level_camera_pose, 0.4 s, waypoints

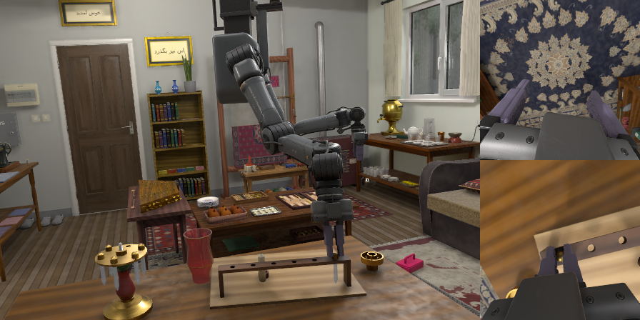R 206 393 887, -1 93 -37, -100 0 4, 14. L 560 345 1880, 0 100 0, -13 0 -99, 94. Base. Camera 1340, -1 17 99, 100 6 0
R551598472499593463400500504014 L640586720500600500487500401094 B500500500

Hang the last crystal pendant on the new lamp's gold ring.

R548577472499593462400500505000
